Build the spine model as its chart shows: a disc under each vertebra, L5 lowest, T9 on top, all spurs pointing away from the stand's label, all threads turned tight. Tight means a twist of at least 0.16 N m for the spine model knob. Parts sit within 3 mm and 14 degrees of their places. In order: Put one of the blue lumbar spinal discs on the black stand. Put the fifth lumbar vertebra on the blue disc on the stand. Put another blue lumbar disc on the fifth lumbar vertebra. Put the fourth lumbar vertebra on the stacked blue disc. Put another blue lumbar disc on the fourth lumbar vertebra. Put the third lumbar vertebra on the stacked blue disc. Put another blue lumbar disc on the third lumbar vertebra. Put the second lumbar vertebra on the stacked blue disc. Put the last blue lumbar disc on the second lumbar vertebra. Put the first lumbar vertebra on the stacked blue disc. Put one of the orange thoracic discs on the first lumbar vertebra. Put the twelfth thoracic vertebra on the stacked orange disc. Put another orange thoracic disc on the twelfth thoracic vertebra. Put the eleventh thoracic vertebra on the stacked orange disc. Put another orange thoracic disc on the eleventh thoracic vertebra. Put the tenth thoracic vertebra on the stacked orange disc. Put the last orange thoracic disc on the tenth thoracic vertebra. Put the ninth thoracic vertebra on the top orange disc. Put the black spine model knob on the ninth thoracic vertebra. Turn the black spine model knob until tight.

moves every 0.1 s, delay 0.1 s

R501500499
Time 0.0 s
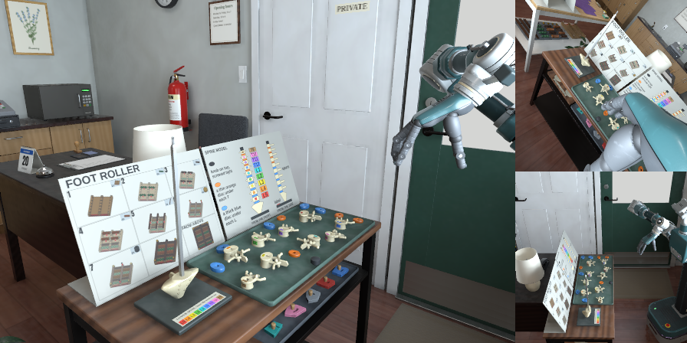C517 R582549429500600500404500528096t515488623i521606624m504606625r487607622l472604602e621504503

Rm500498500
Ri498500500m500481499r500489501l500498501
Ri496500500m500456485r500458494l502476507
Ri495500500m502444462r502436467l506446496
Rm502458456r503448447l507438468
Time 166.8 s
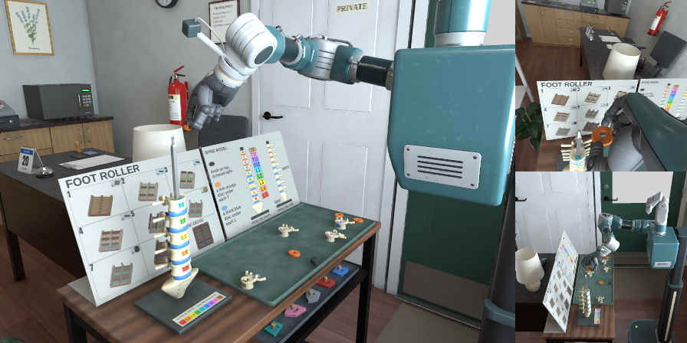C517 R461535436459590484463500593014t518526607i517566608m507545563r490543556l478542551e535498488

hold
R494500496500499500500
R486500493500497500500
R479501489500496500500
R477502488500496500500
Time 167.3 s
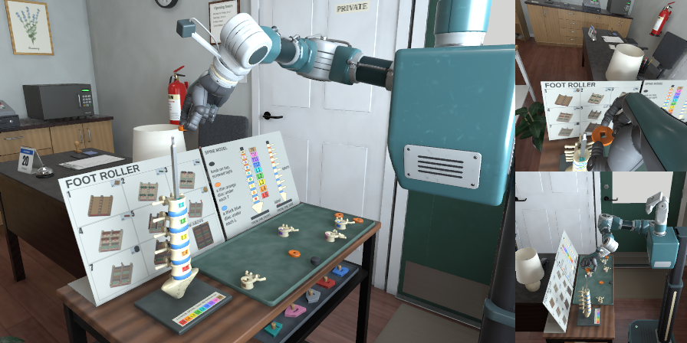C517 R456535434460590483460500592014t518526607i517566608m507545563r490543556l478542551e533498486

R484503491
R493505495
R499507498
R501510499
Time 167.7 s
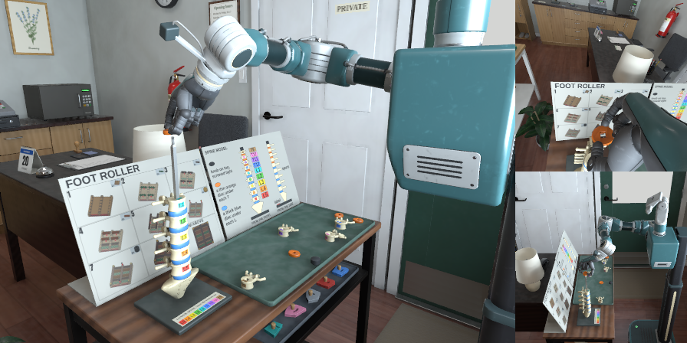C517 R451536432461590482458500591014t518526607i517566608m507545563r490543556l478542551e531499483

R501512499
R501513499e500503501
R501513499e500503501
R501514499
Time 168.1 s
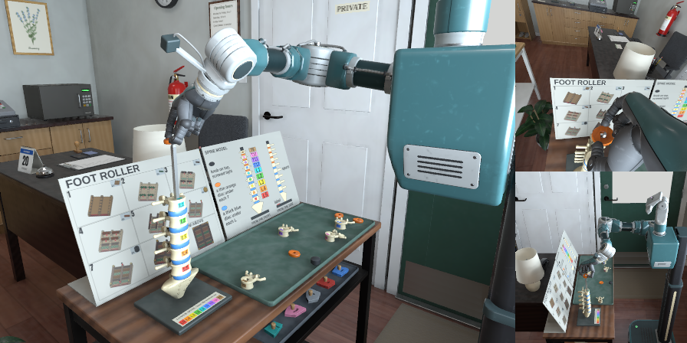C517 R451541432460590482458500591014t518526607i517566608m507545563r490543556l478542551e531502484

R501523499
R500532499
R500541499
R501543499e499524501
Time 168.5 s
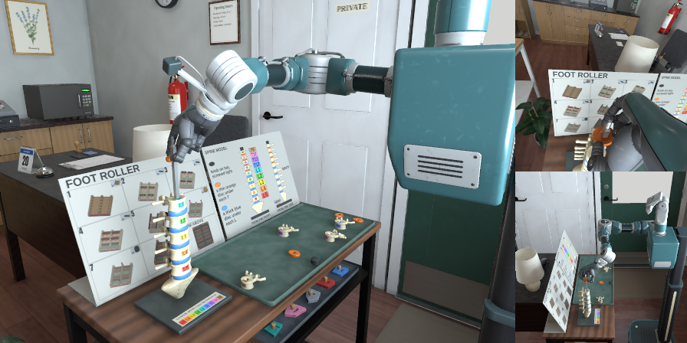C517 R451554432460590482458500591014t517526607i517565608m507545563r490543556l478542551e530509484

R501541499e499520500
R501535499t499505497
R501525499
R501516499e500516499
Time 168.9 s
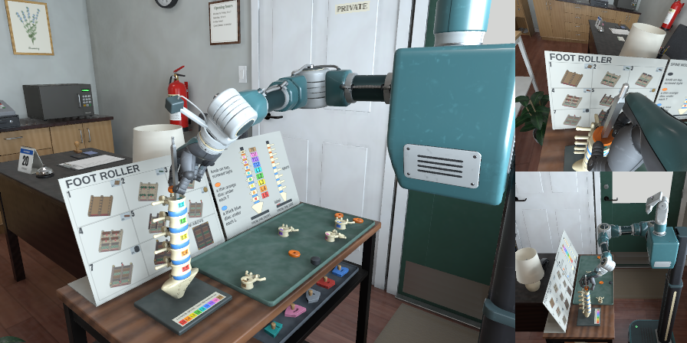C517 R451569432460590482458500591014t517526607i517566608m507545563r490543556l478542551e530516484

R501507499e500511499
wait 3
Rt500502499i501496499
R501499499t499500500i500499500
Rt500499500i500501500
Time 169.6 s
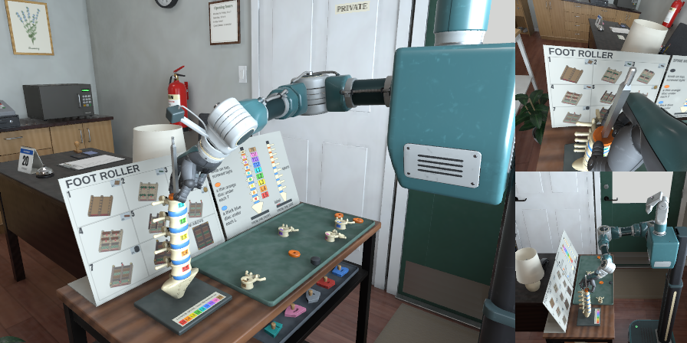C517 R452570432460590482458500591014t517527606i518566608m507545563r490543556l478542551e530519484

R501498499t500498500i500502500
R503493501t500497500i500502499
R505488502t500496501i500503500
R507486503t499494500i499507500m500499504r500498504l500499503
R507487502t499496500i499506500m500499506r500499503
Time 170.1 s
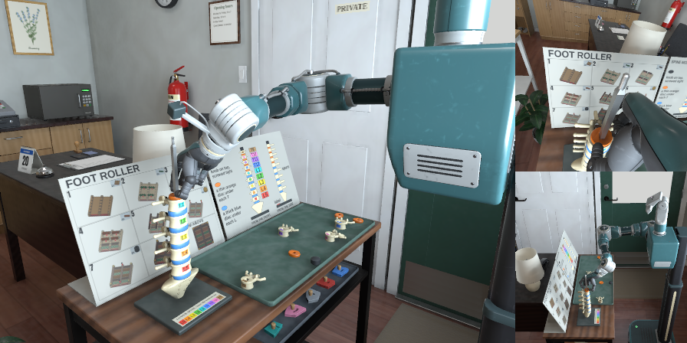C517 R453567432460590482458500591019t517523607i517569608m507545563r490543556l478542551e531517485

R504491501r500498507l501498506
R502496499m500500506r500500504l501499503
Rm499500506r500500504
Rr500500502l500500502
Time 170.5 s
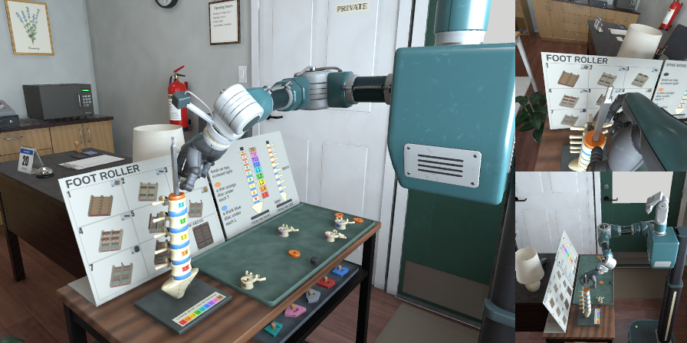C517 R454564433460590482458500591025t516519607i516574608m507544569r490541562l478540556e531516486

hold
Rt501499504i499503506m500500501r500499501
Rt501491512i498513514r500499501
Rt502480517i498524516r500499501l501499501
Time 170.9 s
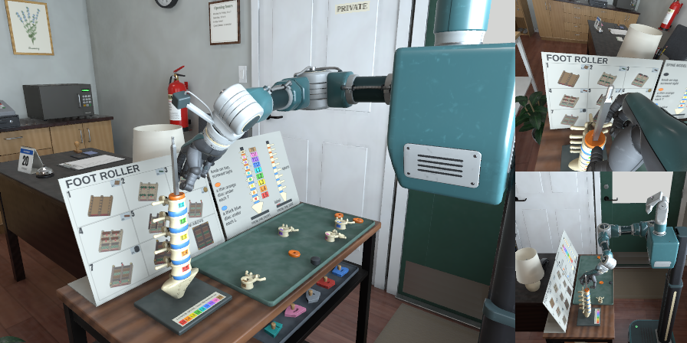C517 R454564433460590482458500591027t517519609i516577612m506544574r490541564l478540558e531516486

Rt498473512i500526509r500500502l501500501
Rt499477505i501516502
Rt498488500i501506499r500500501l500500501
Rt499495499
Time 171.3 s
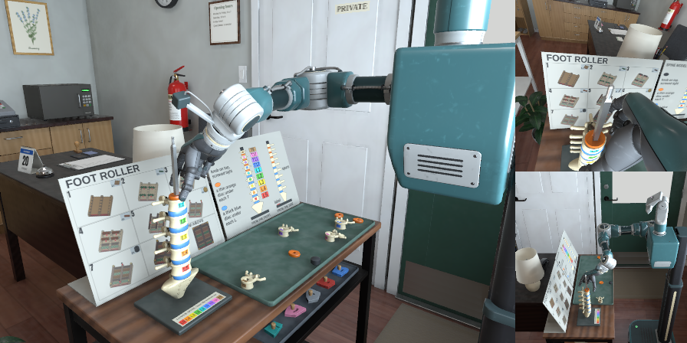C517 R454564433460590482458500591066t516493624i515604624m506544574r490540566l479539559e531516486

hold
R502499500t499505501i500498501
R507496503t500511501i500493501
R515493507i500488501
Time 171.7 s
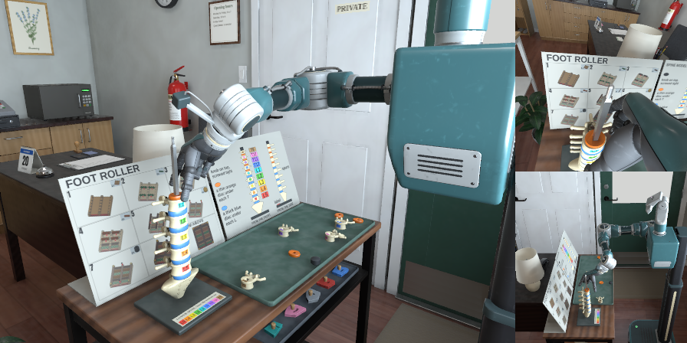C517 R454564433460590482458500591069t515489623i515603625m506544574r490540566l479539559e531516486

R526487514t500512500i500488500e515492521
R535483520t500512500i500489500
R541480530t500513500i500489500e531488535
R544480537t500503500i500498500e540486540
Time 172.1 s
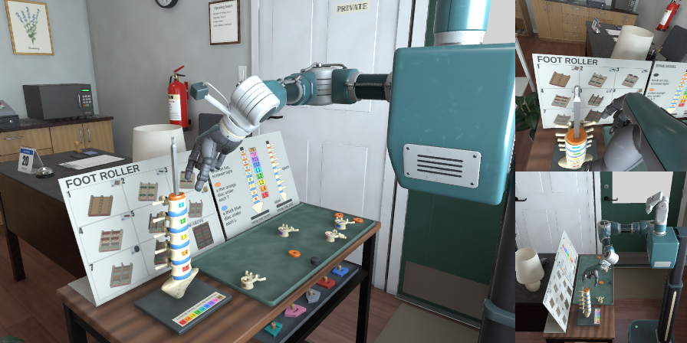C517 R466559439460590482458500591044t515506624i515587626m506544574r490540566l479539559e541512497

R544479543t500505500i500496500m500500499r500500499
R544479546t500501500m500499500r499500500
R544479547t500504500i500496500r499500500e561492537
R544479547500501500500t500503500i500496500m500500501r500500501e566490532
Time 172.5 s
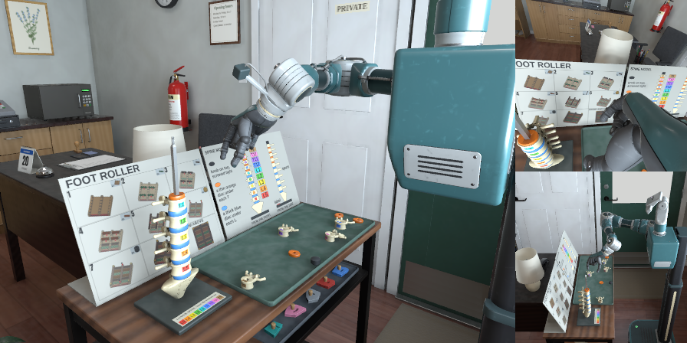C517 R482552454460590482458500591037t515511624i515582626m506544574r490540566l479539559e557509509

R543479546t500504500r501500500e571490527
R543479546i500496500
R543480546t500501500i500499500
R543480546501501499500t500502500i500496500
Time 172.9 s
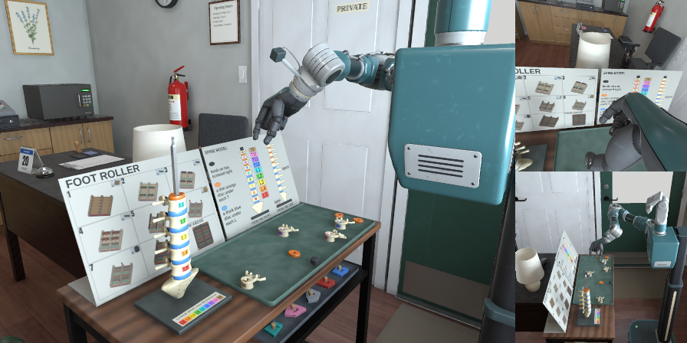C517 R501543474459590482459500591031t515515624i515578626m506544575r490540566l479539559e586506520

R543480546t500501500i500500499
R542479545500501500500
R538481541i500502500
R533484534
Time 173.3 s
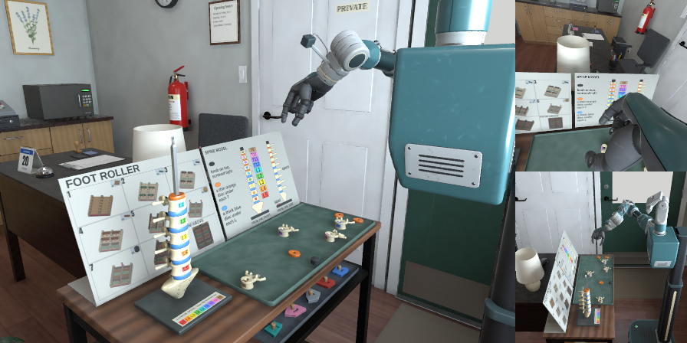C517 R519535493460590483460500592029t515516624i515577625m506544575r490540566l479539559e618507519

R523489524
R514493515
R506496507
hold
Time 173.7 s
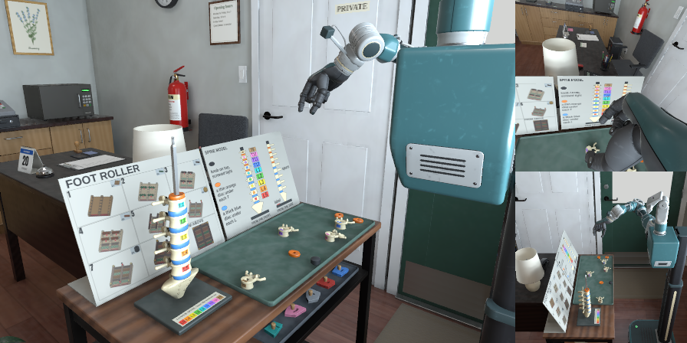C517 R530530504460590482460500592030t515516624i515578625m506544575r490540566l479539559e635509514

hold
hold
B501503504
B502510516
B503521534
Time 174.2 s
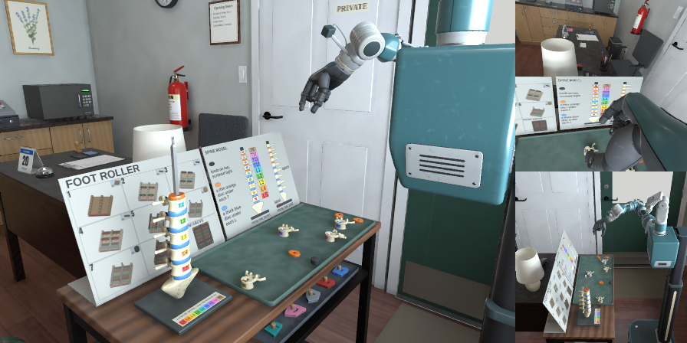C517 R530530504460590482460500592030t515516624i515578625m506544575r490540566l479539559e633509514

B504532551
B506540564
B506544570
B506544570
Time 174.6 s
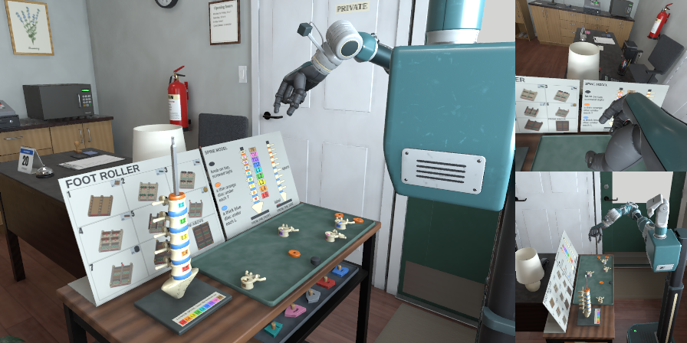C517 R504530484463590477447500585030t515516624i515578625m506544575r490540566l479539559e601509510

B505541564
B504534554
B503524539
B502512521
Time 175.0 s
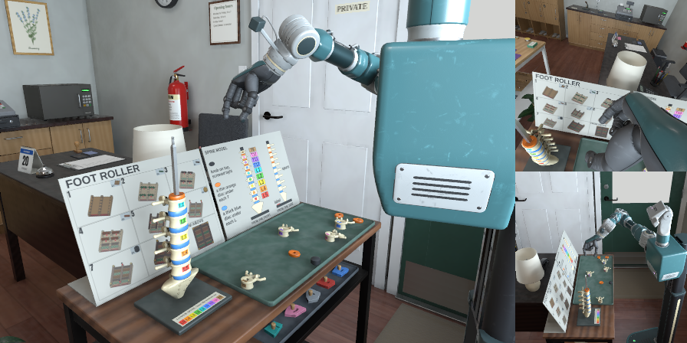C517 R480530459467590471434500575030t515516624i515578625m506544575r490540566l479539559e578509502

hold
hold
hold
hold
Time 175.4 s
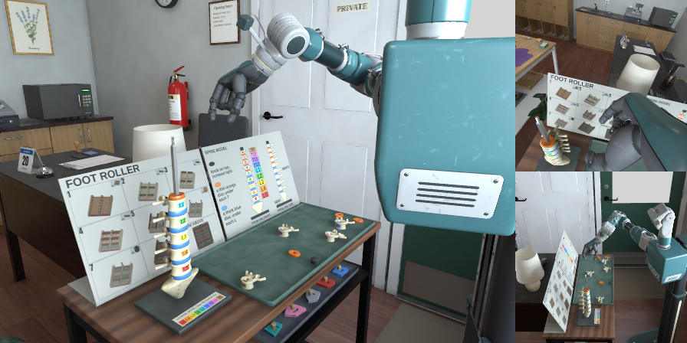C517 R476530454468590470431500573030t515516624i515578625m506544575r490540566l479539559e573509499

hold
hold
hold
hold
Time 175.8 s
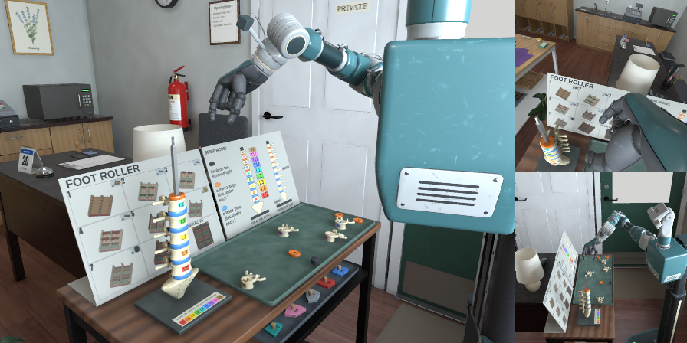C517 R476530454468590470431500573030t515516624i515578625m506544575r490540566l479539559e572509499

R507499504
R513499510
R524498520
R533497529
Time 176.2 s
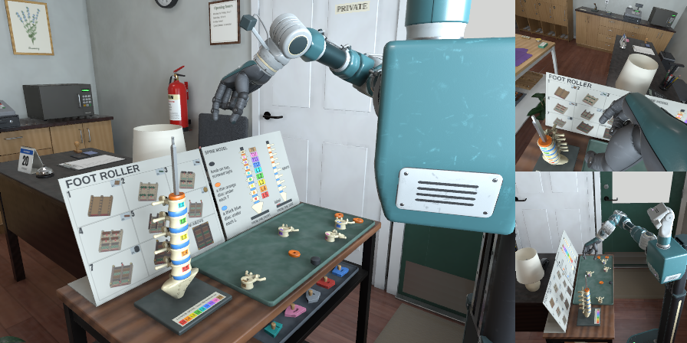C517 R478530456468590470431500573030t515516624i515578625m506544575r490540566l479539559e576510499

R541498537
R546502541
R548507543500501500500e574516467
R548511542e568517462
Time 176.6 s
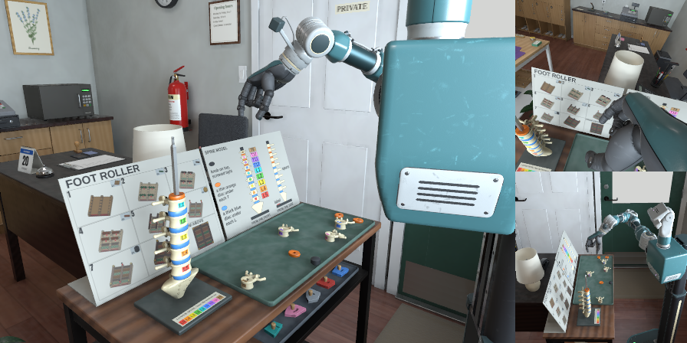C517 R497530472468590470431500573030t515516624i515578625m506544575r490540566l479539559e609515488

R547517541e559517459
R546522539501501500500e552516457
R545528538e542515458
R543533536500501500500e536515460
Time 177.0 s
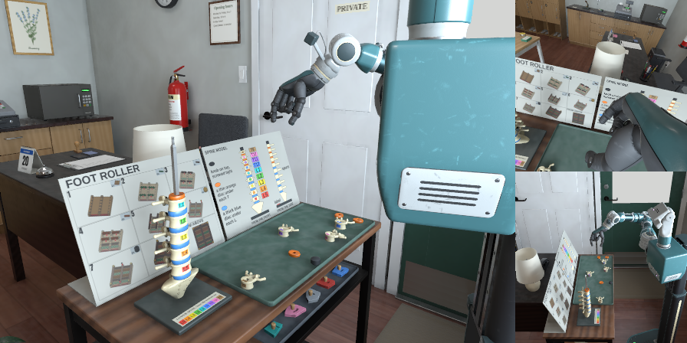C517 R514536487468590470432500574030t515516624i515578625m506544575r490540566l479539559e625521475

R541537534e528514464
R540540533501501500500e521514468
R539542532501501500500e515516473
R538544531
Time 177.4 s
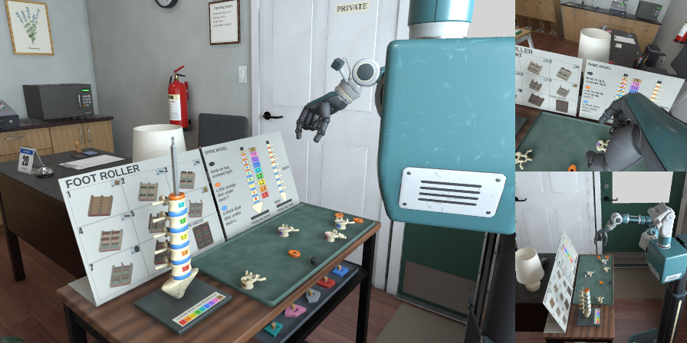C517 R533551501467590470433500574030t515516624i515578625m506544575r490540566l479539559e637526459

R536545531500501500500
R534546531
R532548530501501499500e498519494
R530549530501501499500e495522497
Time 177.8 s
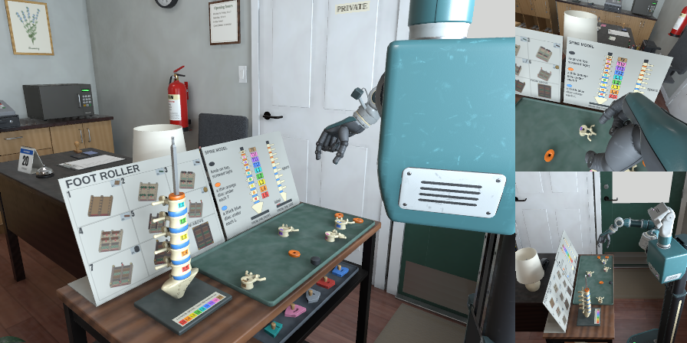C517 R549569513466589470434500575030t515516624i515578625m506544575r490540566l479539559e640533451

R528551529e492523501
R526552529501501500500e489523505
R525553529e486525507
R524551528501502499500e482525511
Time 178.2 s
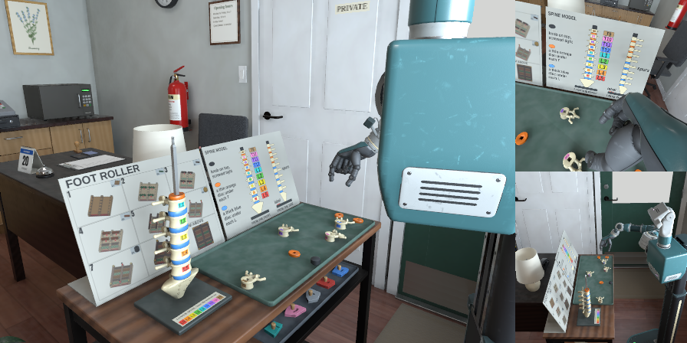C517 R563593526466590471435499576030t515516624i515578625m506544575r490540566l479539559e635544452

R521546525
R518540521
R513529515
R508518509
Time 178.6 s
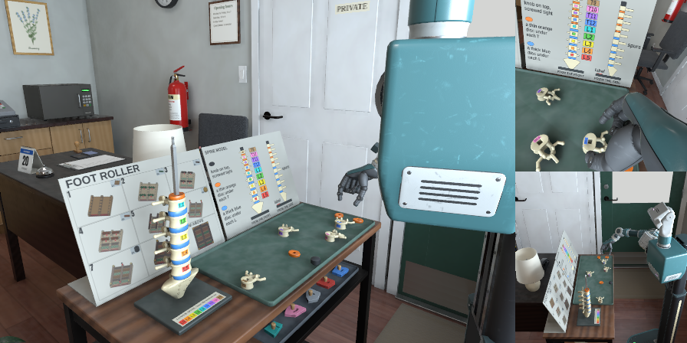C517 R571610535466590472436500576030t515516624i515578625m506544575r490540566l479539559e630551455

R503507504
hold
hold
hold
hold
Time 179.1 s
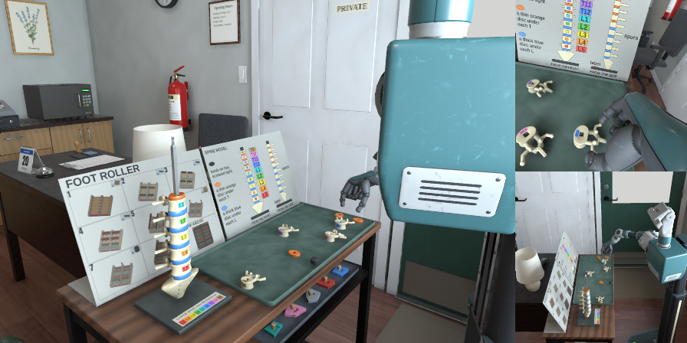C517 R574615538466590472436500577030t515516624i515578625m506544575r490540566l479539559e627553457

hold
R498499499
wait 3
R494504497
R489509495
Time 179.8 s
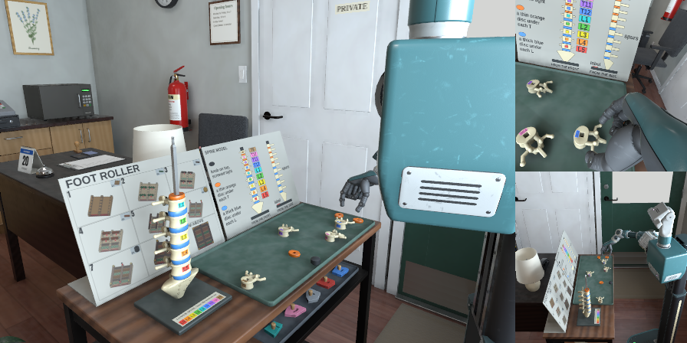C517 R573615538466590472436500577030t515516624i515578625m506544575r490540566l479539559e627553457

R483515492
R481519491
R485522493
R492522496
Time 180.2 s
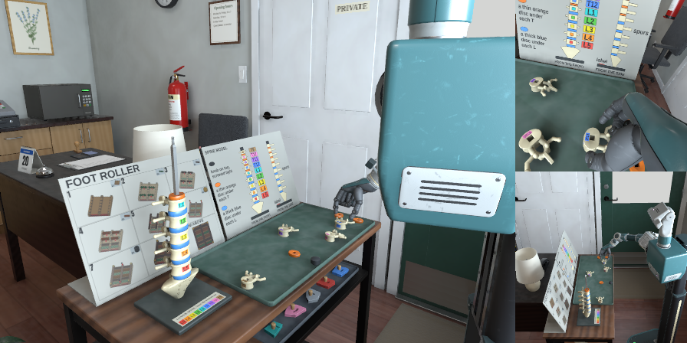C517 R567622535466590472436500577030t515516624i515578625m506544575r490540566l479539559e626556457

R497518498
R499513499
hold
hold
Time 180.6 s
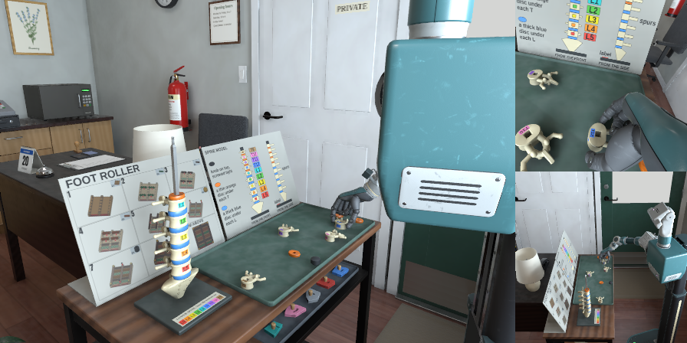C517 R566629535466590472436500577030t515516624i515578625m506544575r490540566l479539559e622560457

R499499499500500500500
hold
Rt500503500i500497500
Rt500505500i500495500
Ri500495500
Rt500505500i500495500
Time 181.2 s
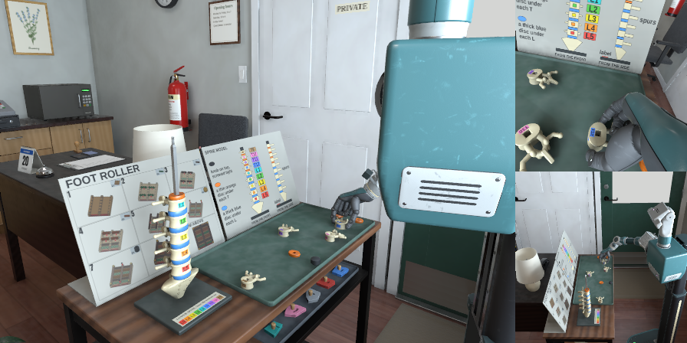C517 R566629535466590472436500577025t515519624i515575626m506544575r490540566l479539559e622560457

Rt500504500i500495500
Rt500504500i500495500
Rt500502499i500497499
Rt500507498i500492498m500500498r500500498l500500499
Rt500513497i501487497m500500497r500500497l501500497
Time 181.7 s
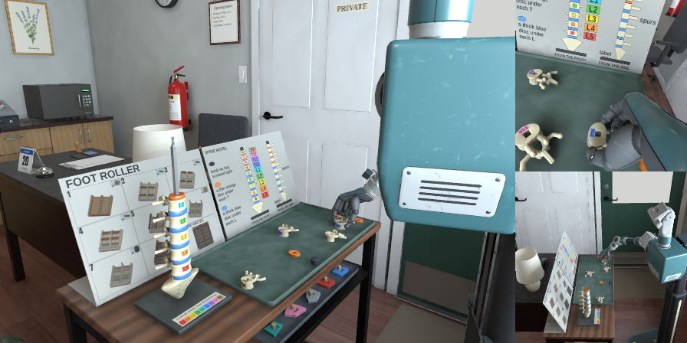C517 R566629535466590472436500577021t515522624i515572625m506544574r490540566l479539559e622560457

Rt501514497i502486497m500500497
Rt501514497m500500497r500500497l501501497
R500493499m500500497r500500497l501500498
R499485498m500500497l500500498
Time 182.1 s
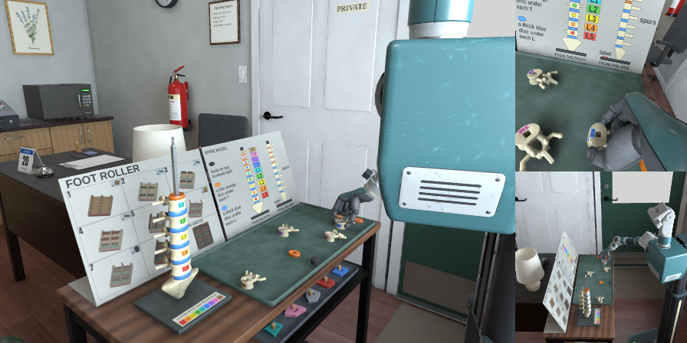C517 R566629535466590472436500577019t515523624i516570625m506544571r491540563l479539556e622560457

R498472497m500500497r500500497l500500498
R493463494500498500500
R480459484500492500500t502514497m500500497r499500497l500501498
R466461472500487500500
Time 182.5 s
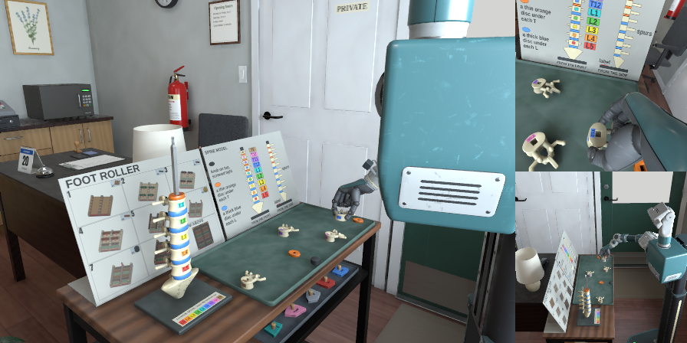C517 R565619534467590472435500576019t515523624i516570625m506544567r491540559l479540554e627555457

R457464465500484500500m500500497r500501498l500501498
R454465463500483500500
R453465463500483500500
R454466462499483500500m500501498r499501499l500501499
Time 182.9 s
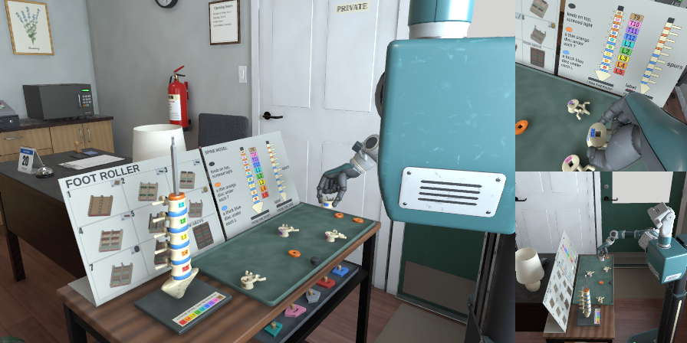C517 R547602520474590465419500559019t515523624i516570625m506544564r491541557l479541552e629546461

R454466461499483500500e488490520
R454465462500483501500e484491523
R455463462500483501500r500502499e480489526
R456463462500483500500e476486529
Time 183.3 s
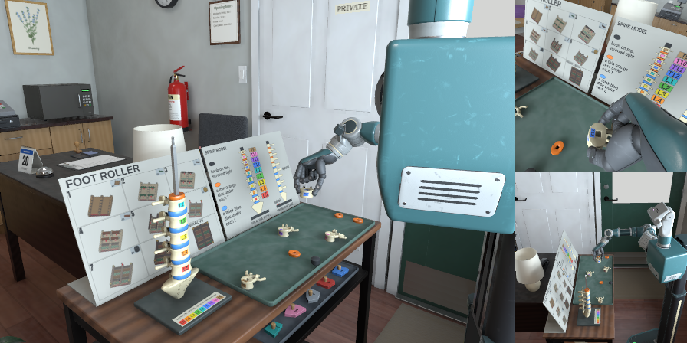C517 R530590507482590460409500541019t515523624i516570625m506545562r490541556l478542551e625543467

R456462462500483500500e472484530
R456462462499483500500e469481531
R457462462499483500500e463477532
R457462463500483500500e460473531
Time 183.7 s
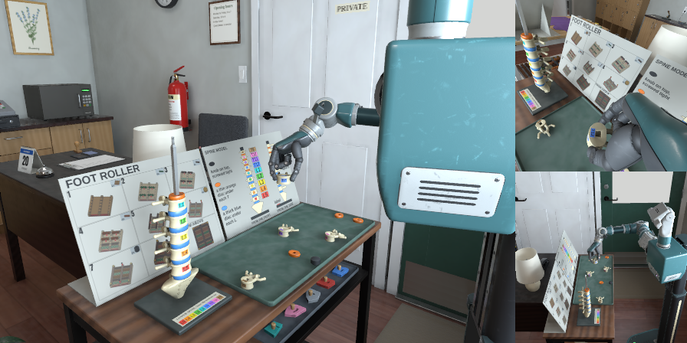C517 R512575493492590457402500518019t515523624i516570625m506545562r490543556l478542551e615536480

R458460463500483501500e457464529
R458460462500483501500
R458461461500483500500
R458460462500483500500
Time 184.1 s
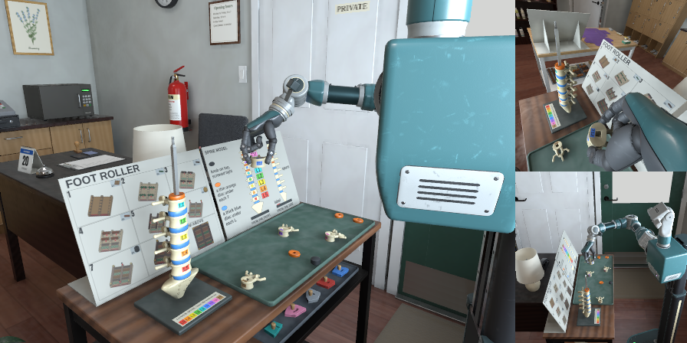C517 R494559479503590457400500493019t515523624i516570625m506545562r490543556l478542551e597521493

R459460462499483501500
R459460462499483501500
R459462461500483501500
R459464461500484500500
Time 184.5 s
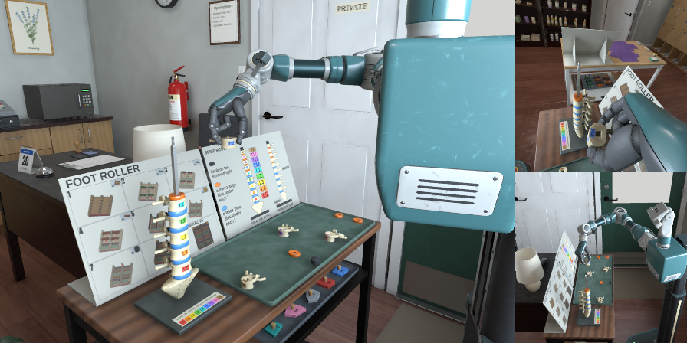C517 R476543465514590458405500469019t515523624i516570625m506545562r490543556l478542551e574503499

R460470461500484500500
R461477462500485501500
R463485464500486501500
R467491468500488500500
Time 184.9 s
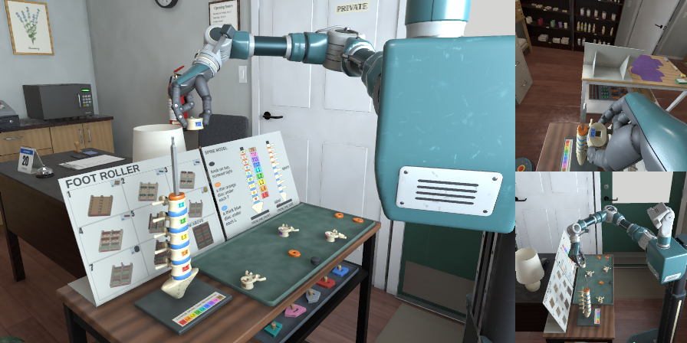C517 R459531450523590463415500448019t515523624i516570625m506545562r490543556l478542551e548491495

R475495475500491500500
R484498483499495501500
R493499492500498501500
hold
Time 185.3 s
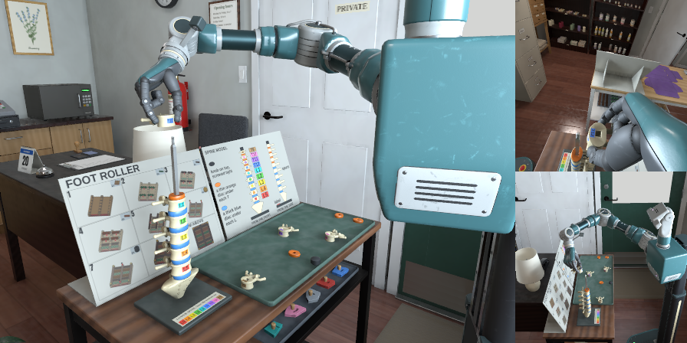C517 R447529440528590466423500437019t515523624i516570625m506545562r490543556l478542551e532489489

R501499499500500500500
hold
R502500497
R506500492499501499500e502508503
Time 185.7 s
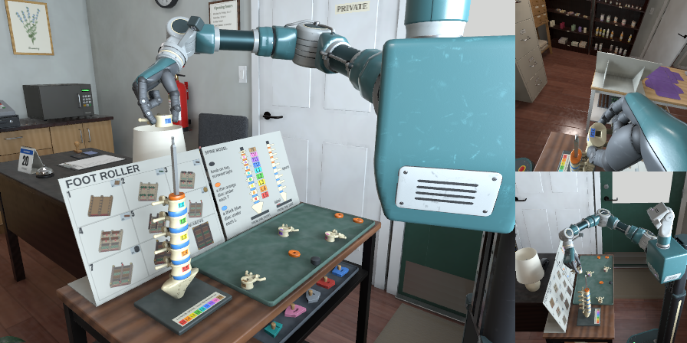C517 R447529440528590466423500436019t515523624i516570625m506545562r490543556l478542551e531489489

R512501488497502498500e505512506
R515503486497502497500e508512507
R514504487497502497500e506507505
R508505491
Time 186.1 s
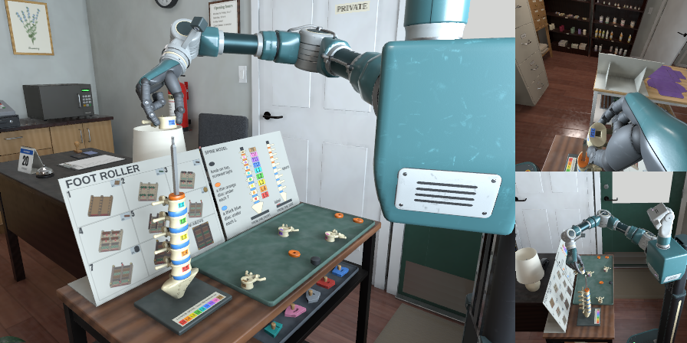C517 R450529436529588463422500438019t515523624i516570625m506545562r490543556l478542551e533493490

R503507495t503514497i501487497
R501510498
R501512499
R501513499
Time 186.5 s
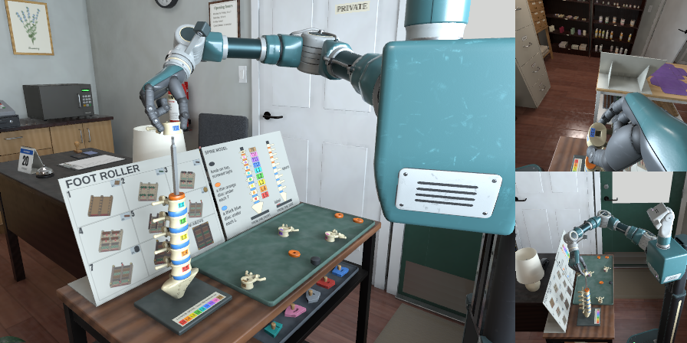C517 R452533434530587461421500438019t517523624i515570625m506545562r490543556l478542551e534495492

R501513498
R501517498
R501523499t499514497e498507501
R501535499e499512502
